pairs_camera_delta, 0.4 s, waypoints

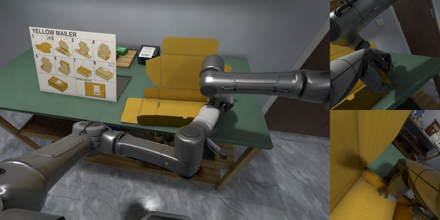R 217 5 700, -23 65 73, 97 19 14, 6, tips 15 28 134, 25 51 135, 7 50 135, -11 53 131. L 193 47 601, 38 27 88, -34 93 -14, 50, tips 13 -18 134, 25 -83 135, 7 -86 134, -11 -84 131. Base. Camera 562, 0 -65 -76

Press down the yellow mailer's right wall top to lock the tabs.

R: position x=-1 y=+1 z=+1 rotation rx=-0.1 ry=-0.2 rz=+0.0 grip=-6 thumb thumb_x=-4 thumb_y=+8 thumb_z=-1 index index_x=-1 index_y=-4 index_z=-1 middle middle_x=-1 middle_y=-3 middle_z=-2 ring ring_x=+0 ring_y=-1 ring_z=-1 | L: position x=+0 y=+7 z=+17 rotation rx=-1.0 ry=-0.4 rz=+0.3 grip=-1 thumb thumb_x=+0 thumb_y=+0 thumb_z=+0 middle middle_x=-2 middle_y=+5 middle_z=+3 ring ring_x=+0 ring_y=+0 ring_z=+0 | base forward=+0 left=+0 turn_left=+0.0
